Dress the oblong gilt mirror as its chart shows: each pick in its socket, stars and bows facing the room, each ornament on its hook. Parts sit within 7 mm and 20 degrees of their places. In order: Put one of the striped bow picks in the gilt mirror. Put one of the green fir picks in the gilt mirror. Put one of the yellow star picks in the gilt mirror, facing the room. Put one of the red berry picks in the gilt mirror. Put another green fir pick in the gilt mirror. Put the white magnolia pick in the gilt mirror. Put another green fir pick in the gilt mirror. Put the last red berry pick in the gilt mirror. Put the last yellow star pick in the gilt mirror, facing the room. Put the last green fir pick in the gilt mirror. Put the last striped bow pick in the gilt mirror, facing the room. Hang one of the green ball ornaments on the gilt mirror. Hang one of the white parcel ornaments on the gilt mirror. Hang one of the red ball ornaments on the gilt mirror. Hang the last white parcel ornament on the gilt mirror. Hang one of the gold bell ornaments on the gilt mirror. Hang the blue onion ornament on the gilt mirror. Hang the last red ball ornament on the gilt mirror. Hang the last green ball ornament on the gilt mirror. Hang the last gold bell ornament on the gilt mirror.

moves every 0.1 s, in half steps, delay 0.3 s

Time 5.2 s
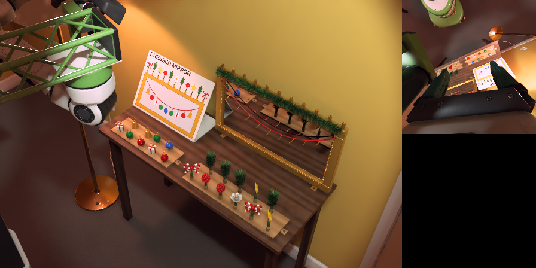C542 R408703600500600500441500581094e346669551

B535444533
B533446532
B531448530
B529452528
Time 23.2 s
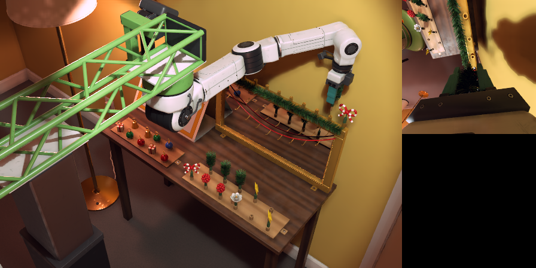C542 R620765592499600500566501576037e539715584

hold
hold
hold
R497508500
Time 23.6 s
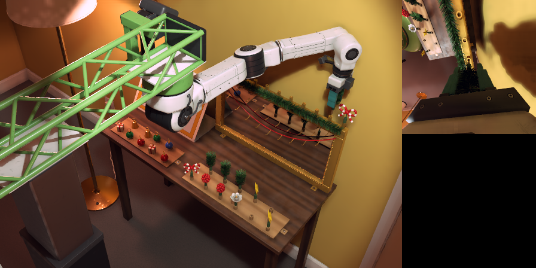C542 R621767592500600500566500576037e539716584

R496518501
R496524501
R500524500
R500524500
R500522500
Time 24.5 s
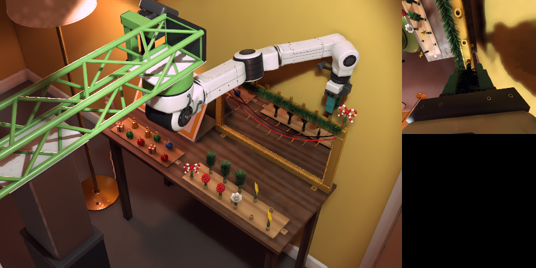C542 R620775592500600500566500576037e538720584

R500498500500500500516
hold
hold
hold
hold
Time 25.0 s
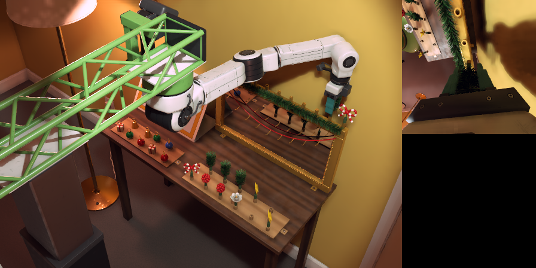C542 R620775592500600500565500576042e538720584

hold
R495498504
R474488522
R450480540
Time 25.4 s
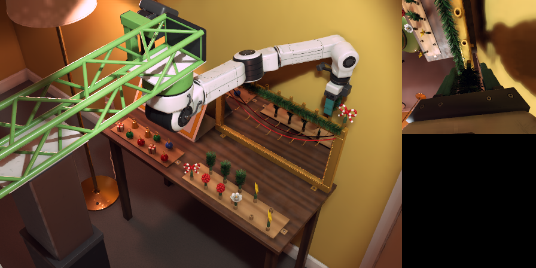C542 R620775592500600500566500576053e538720584

R436478536e434498549
R431486512498504501500
R427500470498512501500
R424516433500520500500
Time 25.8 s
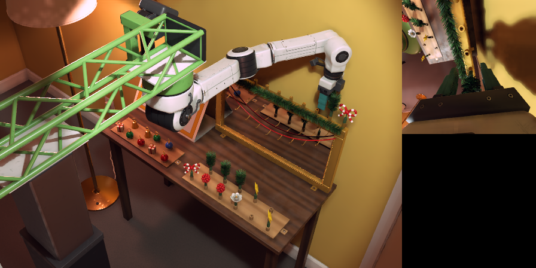C542 R611772598500600500565500576053e529720591

R422528412500524500500e437540525
R425538406498524501500e443540517
R432554405498524501500e460548505
R441568406498524501500e469554498
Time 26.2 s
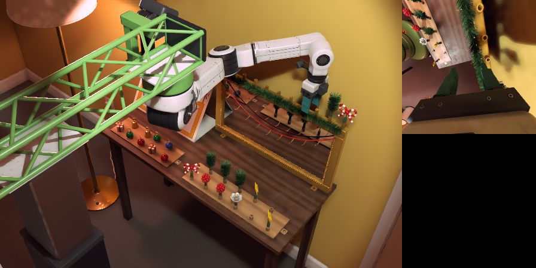C542 R593775585501600501576499565053e514727598

R449578409498524501500e477556491
R454584416498524501500e483556486
R460588419498524501500e489554483
R462590419498524501500
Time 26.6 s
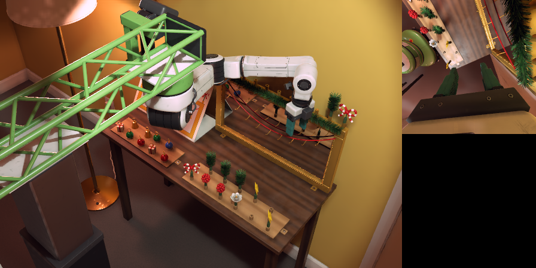C542 R582788568500600501585499553053e506738599

R462592419500526500500
R461592420500526500500
R462592422500524500500
R465592425500522500500
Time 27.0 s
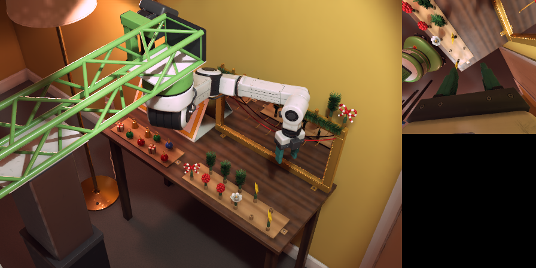C542 R573810548500600500594500534053e504749595

R470592434498520501500
R474590446498516501500e502538472
R482586463500510500500
R488584476
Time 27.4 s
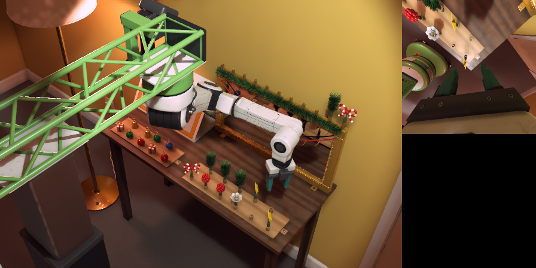C542 R566830533499600500598501518053e504760588

R494584490
R497582497
R500574500
R500560500
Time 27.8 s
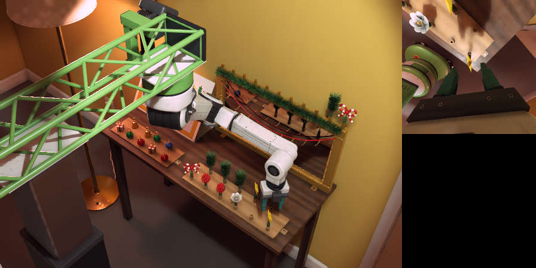C542 R564846529499600500599501515053e504768582

R500532500
R500510500
hold
hold
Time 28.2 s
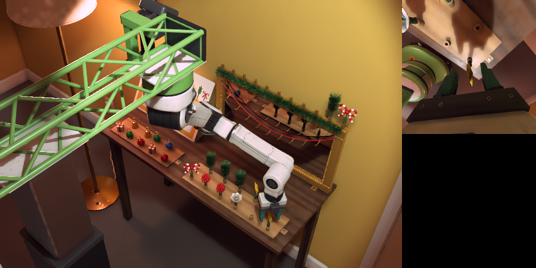C542 R564859529499600500599501515053e503773578

R500498500500500500460
R500498500500500500460
R500500500500500500460
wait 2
R500498500500500500460
R500498500500500500466
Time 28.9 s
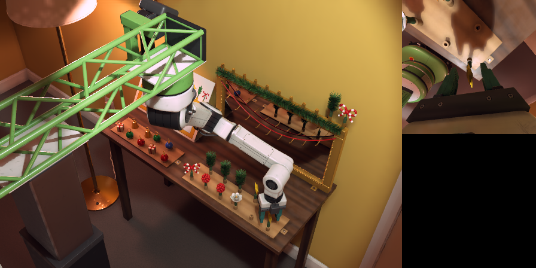C542 R564859529499600500599501515043e503773578

hold
hold
hold
R500494500
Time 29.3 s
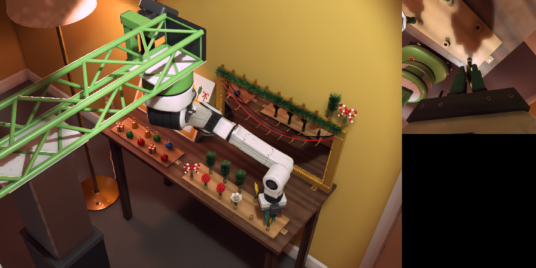C542 R564859529499600500599501515014e503773578

R500464500
R500426500
R500394500
R501378502
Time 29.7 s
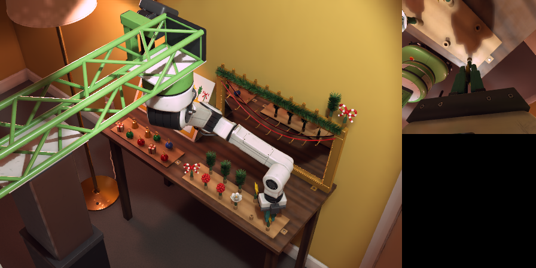C542 R564856529500600500599500515013e503772579

R506374510e516448537
R513376521500498500500e517444535
R524380537500490500500e513444534
R533388554498482501500
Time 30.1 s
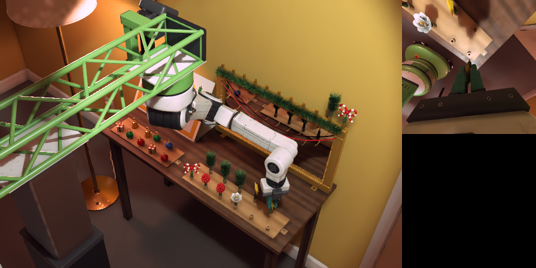C542 R565828531500600500599500516013e504762586

R539396567498478501500
R545402574500476500500
R548406578500474500500
R547406576500476500500
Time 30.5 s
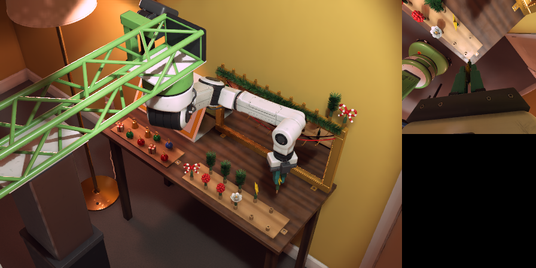C542 R572805543500600500596500528013e506751593

R545406577500476500500
R546406579501476502500e518418521
R546408579501476502500e518404521
R546406579502476499500e519416513
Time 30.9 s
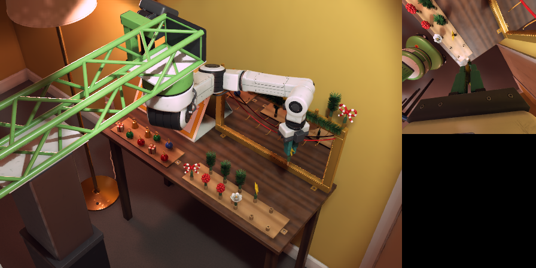C542 R580787557500600500590500543013e509740597

R548410578502476499500e521434503
R552416582500476500500e526442496
R558430590500476500500e533444490
R562448594502476499500
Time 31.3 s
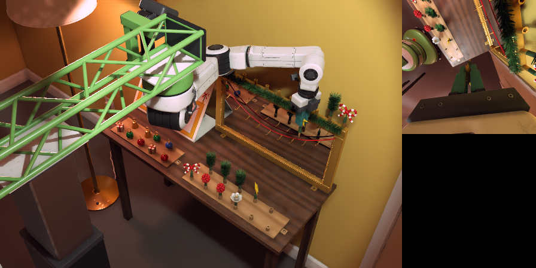C542 R590767574500600500581500559013e513722600

R564476590502478499500
R560506580502480499500
R541534554
R522548529504496499500
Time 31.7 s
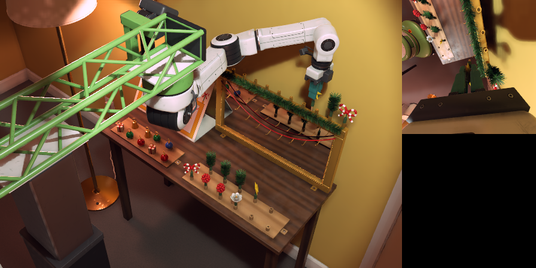C542 R603756594499600499569501572013e523712596

R508538512
hold
R499500498500500500500
R499500498
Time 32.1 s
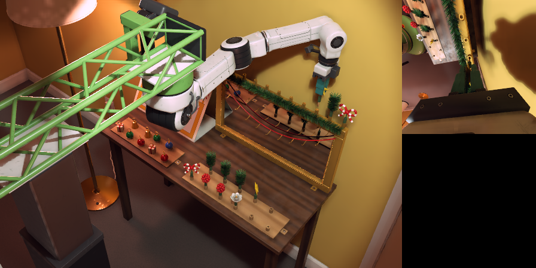C542 R609763602500600500565500576013e528714592

hold
R497508497
R496518495
R497524497
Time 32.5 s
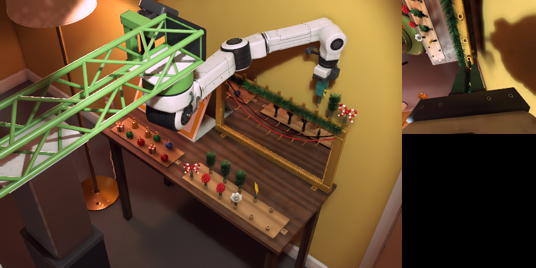C542 R609764602500600500565500576013e528715592

R499524498
R500524500
R500522500e500506500
R499514498
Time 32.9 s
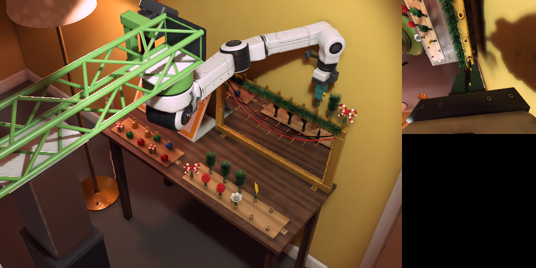C542 R609768601500600500565500576013e527717593

hold
hold
R500500500500500500538
hold
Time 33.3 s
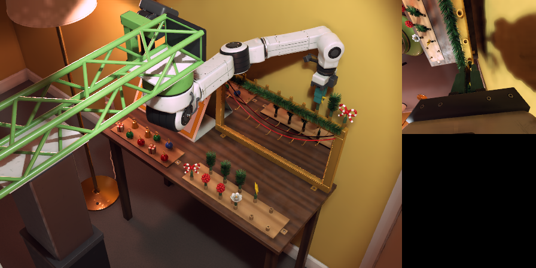C542 R609771601500600500565500576013e527718593

hold
hold
R499498498
hold
hold
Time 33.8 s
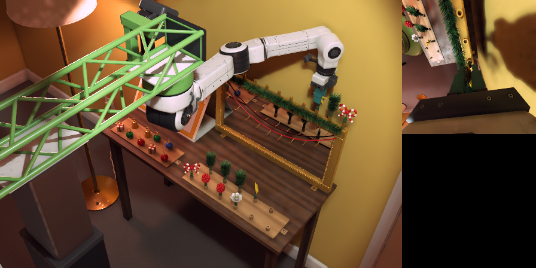C542 R609771601500600500565500576031e527718593

hold
R495498504
R473488523
R449478541
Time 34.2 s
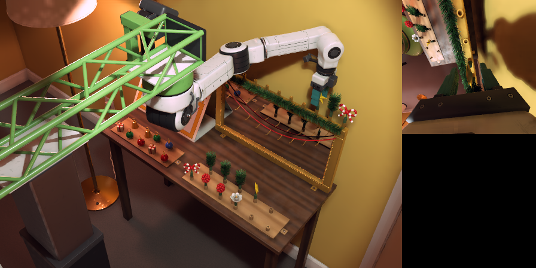C542 R609771601500600500565500576051e527718593

R427480538
R416492516e420506539
R405510481e403518538
R396528452
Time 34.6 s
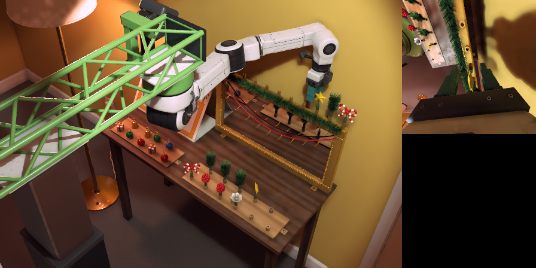C542 R601768607500600501565499576051e518718598

R393544439
R396552439
R400566441e410552503
R405576444e412554496
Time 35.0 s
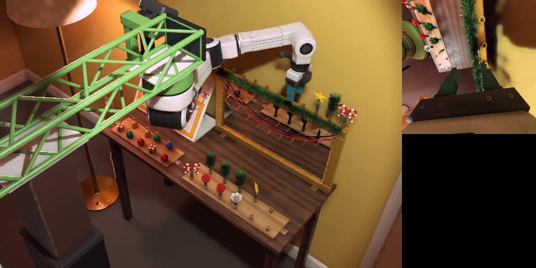C542 R581772602501600501565499576051e496725605

R410586450e420560487
R419592454e422562480
R421596457e424558476
R422598458e424556470
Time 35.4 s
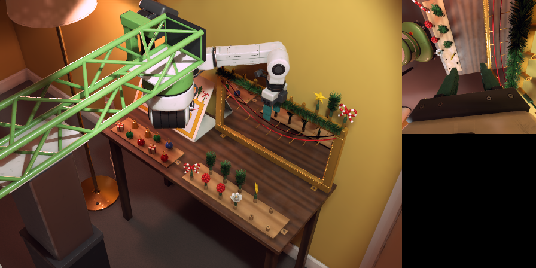C542 R560787590500600501565499576051e477737604

R422598458498500501500e423552466
R422596458
R422598458
R425598461
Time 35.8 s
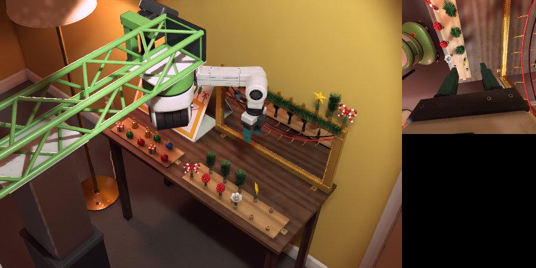C542 R541810580500600500565500576051e460750598

R433598465
R443598470
R456594477
R471588485
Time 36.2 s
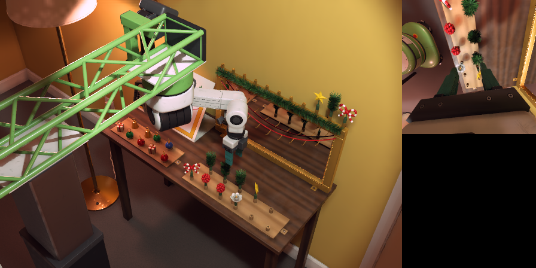C542 R525832572500600500565500576051e445758588

R486586493
R493586498
R499578498
R500562500
